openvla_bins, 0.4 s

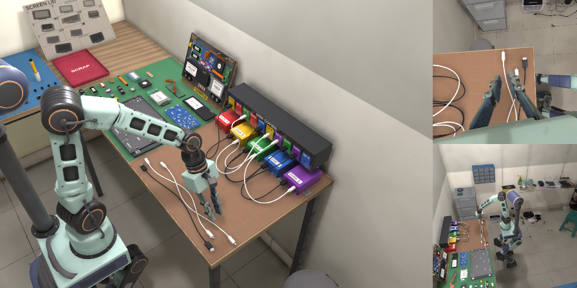R -6 221 1212, 28 82 49, -66 54 -53, 21. Base. Camera 1082, -1 -72 -69

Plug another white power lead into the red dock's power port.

113 155 128 128 148 149 41 128 128 128
